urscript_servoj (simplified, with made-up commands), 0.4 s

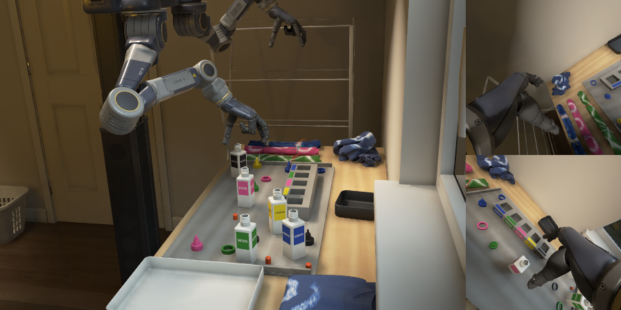R joints 82 55 -123 135 16 -70 50, 338 -151 226, 0 0 -100, 97 25 0, 96, tips 15 -12 123, 24 105 125, 6 106 125, -10 40 66, -22 39 60. L joints 82 74 -52 116 74 -98 22, 408 349 449, 0 0 -100, -100 0 0, 96, tips 15 12 123, 23 -106 124, 6 -106 125, -10 -40 66, -21 -39 60. Torso joints 734. Base. Camera 652 -1601 674, -22 92 -32, 97 22 -5
right: servoj([1.4322, 0.9597, -2.1392, 2.3516, 0.2819, -1.2199, 0.8739])
right: rq_move(0)
right: set_thumb([0.015, -0.012, 0.123])
right: set_index([0.024, 0.105, 0.125])
right: set_middle([0.006, 0.106, 0.125])
right: set_ring([-0.010, 0.040, 0.066])
right: set_little([-0.022, 0.039, 0.060])
left: servoj([1.4225, 1.2928, -0.9011, 2.0331, 1.2904, -1.7031, 0.3909])
left: rq_move(0)
left: set_thumb([0.015, 0.012, 0.123])
left: set_index([0.023, -0.106, 0.124])
left: set_middle([0.006, -0.106, 0.125])
left: set_ring([-0.010, -0.040, 0.066])
left: set_little([-0.021, -0.039, 0.060])
set_torso([0.734])
set_base([0.000, 0.000, 0.0000])

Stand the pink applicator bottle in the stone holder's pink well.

right: servoj([1.4815, 0.7979, -2.3131, 2.2535, -0.0022, -1.3040, 1.0777])
right: rq_move(83)
right: set_thumb([0.015, 0.006, 0.124])
right: set_index([0.024, 0.085, 0.125])
right: set_middle([0.006, 0.086, 0.125])
right: set_ring([-0.010, 0.040, 0.067])
right: set_little([-0.021, 0.039, 0.060])
